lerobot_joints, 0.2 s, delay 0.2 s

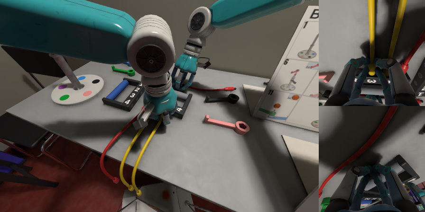R joints 71 33 -90 65 108 -61 -105, 491 -137 18, -19 27 -94, -75 58 32, 0, tips 0 -8 123, 9 0 123, 0 2 118, -9 0 122. L joints 70 12 -88 91 61 -70 18, 354 -51 21, 9 -12 -99, -18 97 -14, 17, tips 0 14 122, 13 0 122, 0 -16 123, -17 0 122. Torso joints 444. Base. Head -8 48. Camera 155 -11 294, 66 -9 -74, -14 -99 0
{"right_j1.pos": 71.2, "right_j2.pos": 33.4, "right_j3.pos": -90.1, "right_j4.pos": 65.2, "right_j5.pos": 108.0, "right_j6.pos": -61.2, "right_j7.pos": -104.5, "right_grip.pos": 0, "right_thumb_x.pos": 0.0, "right_thumb_y.pos": -8.0, "right_thumb_z.pos": 122.7, "right_index_x.pos": 9.2, "right_index_y.pos": 0.0, "right_index_z.pos": 123.3, "right_middle_x.pos": 0.0, "right_middle_y.pos": 2.0, "right_middle_z.pos": 117.8, "right_ring_x.pos": -9.3, "right_ring_y.pos": 0.0, "right_ring_z.pos": 122.4, "left_j1.pos": 70.2, "left_j2.pos": 12.0, "left_j3.pos": -88.3, "left_j4.pos": 90.6, "left_j5.pos": 60.9, "left_j6.pos": -70.1, "left_j7.pos": 17.9, "left_grip.pos": 13, "left_thumb_x.pos": 0.0, "left_thumb_y.pos": 14.0, "left_thumb_z.pos": 122.5, "left_index_x.pos": 12.5, "left_index_y.pos": 0.0, "left_index_z.pos": 122.3, "left_middle_x.pos": 0.0, "left_middle_y.pos": -16.0, "left_middle_z.pos": 122.6, "left_ring_x.pos": -17.1, "left_ring_y.pos": 0.0, "left_ring_z.pos": 122.2, "t1.pos": 443.6, "forward.pos": 0.0, "left.pos": 0.0, "turn_left.pos": 0.0, "pan.pos": -8.0, "tilt.pos": 48.0}

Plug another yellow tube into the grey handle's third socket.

{"right_j1.pos": 71.3, "right_j2.pos": 33.3, "right_j3.pos": -90.1, "right_j4.pos": 64.9, "right_j5.pos": 108.2, "right_j6.pos": -61.2, "right_j7.pos": -104.7, "right_grip.pos": 0, "right_thumb_x.pos": 0.0, "right_thumb_y.pos": -5.2, "right_thumb_z.pos": 121.3, "right_index_x.pos": 1.0, "right_index_y.pos": 0.0, "right_index_z.pos": 119.1, "right_middle_x.pos": 0.0, "right_middle_y.pos": 5.1, "right_middle_z.pos": 119.8, "right_ring_x.pos": -1.9, "right_ring_y.pos": 0.0, "right_ring_z.pos": 118.4, "left_j1.pos": 70.2, "left_j2.pos": 11.9, "left_j3.pos": -88.4, "left_j4.pos": 90.6, "left_j5.pos": 60.8, "left_j6.pos": -70.2, "left_j7.pos": 17.9, "left_grip.pos": 31, "left_thumb_x.pos": 0.0, "left_thumb_y.pos": 25.4, "left_thumb_z.pos": 123.4, "left_index_x.pos": 25.9, "left_index_y.pos": 0.0, "left_index_z.pos": 123.1, "left_middle_x.pos": 0.0, "left_middle_y.pos": -26.7, "left_middle_z.pos": 122.7, "left_ring_x.pos": -25.5, "left_ring_y.pos": 0.0, "left_ring_z.pos": 123.1, "t1.pos": 443.7, "forward.pos": -0.2, "left.pos": 0.0, "turn_left.pos": 0.0, "pan.pos": -7.9, "tilt.pos": 48.0}
